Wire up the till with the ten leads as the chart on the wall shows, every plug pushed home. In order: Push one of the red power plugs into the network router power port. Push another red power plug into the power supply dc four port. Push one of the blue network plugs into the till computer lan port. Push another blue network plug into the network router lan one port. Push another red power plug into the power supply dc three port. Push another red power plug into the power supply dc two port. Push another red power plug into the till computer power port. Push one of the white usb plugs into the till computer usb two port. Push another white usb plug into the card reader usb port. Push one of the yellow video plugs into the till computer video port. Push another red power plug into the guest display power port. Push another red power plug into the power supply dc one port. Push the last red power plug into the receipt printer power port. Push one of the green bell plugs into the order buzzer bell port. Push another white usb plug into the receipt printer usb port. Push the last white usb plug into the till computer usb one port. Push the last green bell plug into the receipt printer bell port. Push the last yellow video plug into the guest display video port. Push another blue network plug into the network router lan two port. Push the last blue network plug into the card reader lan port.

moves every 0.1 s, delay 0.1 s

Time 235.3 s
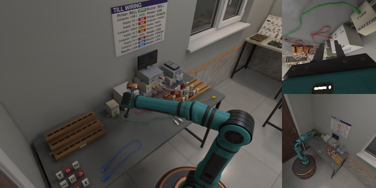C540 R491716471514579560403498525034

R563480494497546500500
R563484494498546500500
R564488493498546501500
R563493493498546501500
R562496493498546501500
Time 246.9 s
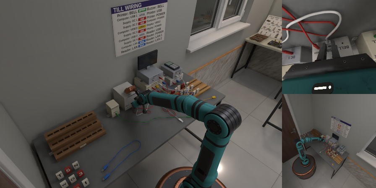C540 R485746502461580546423500436016

hold
hold
hold
hold
R500500500501500501500
R500500499502500502500
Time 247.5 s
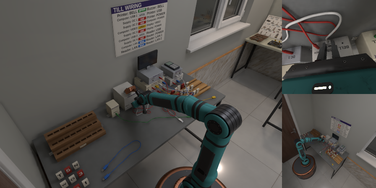C540 R485746502460579547423500436016

R501500498503500503500
R502500496505500504500
R504499495505501505500
R504499494505501505500
R504499495504500504500
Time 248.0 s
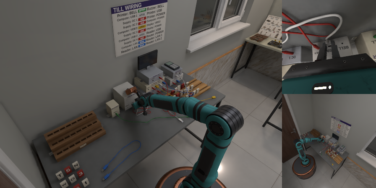C540 R486747501457574552423500436016

hold
hold
hold
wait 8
R499498501
R498497503
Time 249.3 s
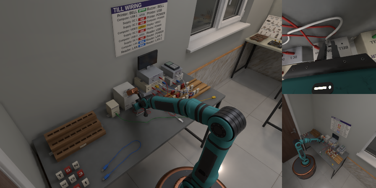C540 R486747500455572553423499436016

R497497505
R496497505
R496498505
R496499505
R496499505
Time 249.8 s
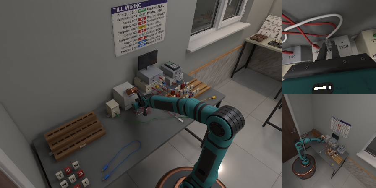C540 R485746502455572553423499436016

R495499506
R494499507501500500500
R494499508
R493499509
R494499508
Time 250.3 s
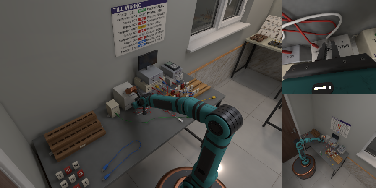C540 R484746503456573553423500436016

R500499499501500500500
hold
hold
R500499499501500501500
hold
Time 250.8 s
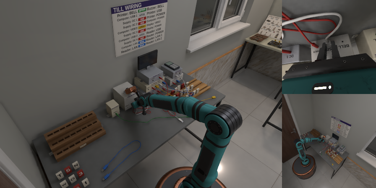C540 R484746503456573553423500436016

hold
R500499500500500501511
hold
hold
hold
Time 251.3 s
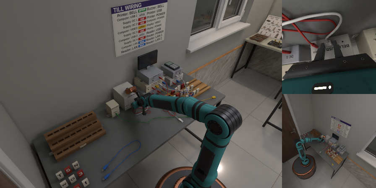C540 R483747503455572553423500436027

R503496497
R507489492
R512480487500502499508
R518469483499508499500
R524460481497516498500
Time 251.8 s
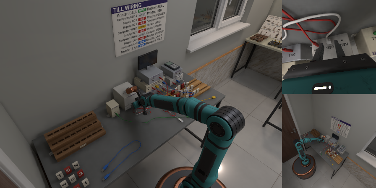C540 R485743501456572553423500436035

R531451481496524498500
R538445481494532497500
R544441481493538497500
R549439481492542497500
R552442481492544498500
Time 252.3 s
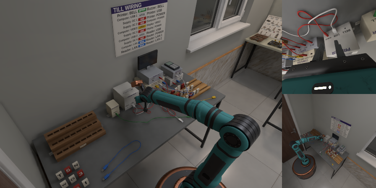C540 R499723493481578559404498471035

R554446480492544499500
R555453480492545499500
R555459479492545500500
R555466480493545501500
R554472480494545501500
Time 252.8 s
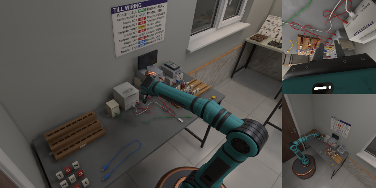C540 R520706486514584552404498528035

R554479480495545501500
R553485481496545501500
R552492481497545501500
R551497482498545500500
R549504482498545499500
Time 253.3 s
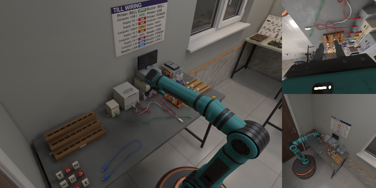C540 R538700480535587535431498573035

R548510483499545499500
R546516484499545498500
R544522485499545497500
R541529487499545496500
R539535488498545496500
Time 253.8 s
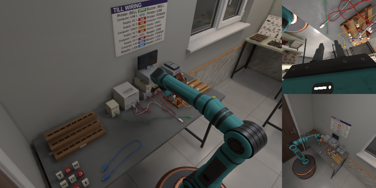C540 R557706474550586507489499599035

R536541489498545495500
R533546491498545495500
R529551493497545495500
R524553495497544496500
R518551497497540497500
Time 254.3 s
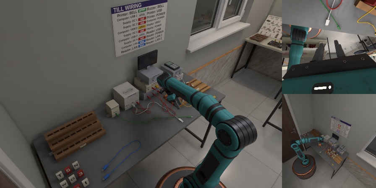C540 R569723471549583475546499589035

R512545499497534498500
R506534501498526499500
R502523502499519499500
R500512501
hold
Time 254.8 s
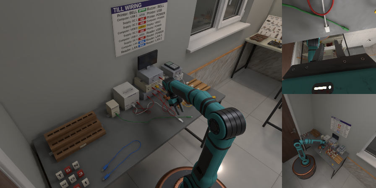C540 R572736472539581457574500568035

hold
hold
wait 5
R500504499499500500500
R501509498498500499500
R502517497496499497500
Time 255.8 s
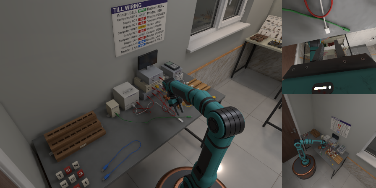C540 R572737472539581456575500566035

R504524496493499494500
R504527496493499494500
R503528496494499495500
R502525497
R501521498
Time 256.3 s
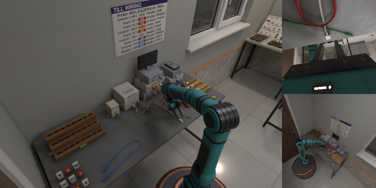C540 R573748471544575451574501567035

R500516499
R500511499
hold
hold
hold
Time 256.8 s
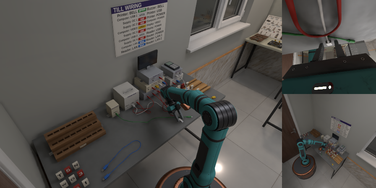C540 R573752471545574450574501568035

R500499499500500500465
hold
hold
hold
hold
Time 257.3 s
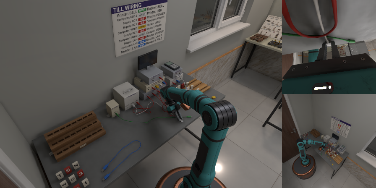C540 R573752471545574450574501568015

hold
R499489498
R496478497500498500500
R487464492500490500500
R477456487500479500500
R468456484500470499500
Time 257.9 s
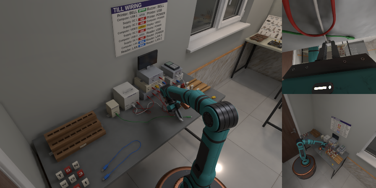C540 R572748470546574451572501569015

R462460484500464499500
R459467488500462500500
R458472493500461500500
R459476498500461500500
R460478502500461500500
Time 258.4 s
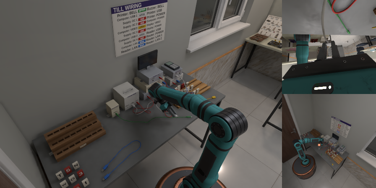C540 R558733465563574476536500593015

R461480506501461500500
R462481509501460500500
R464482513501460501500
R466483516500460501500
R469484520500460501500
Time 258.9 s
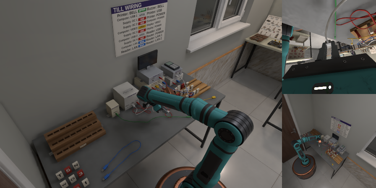C540 R543726467567574510485500599015

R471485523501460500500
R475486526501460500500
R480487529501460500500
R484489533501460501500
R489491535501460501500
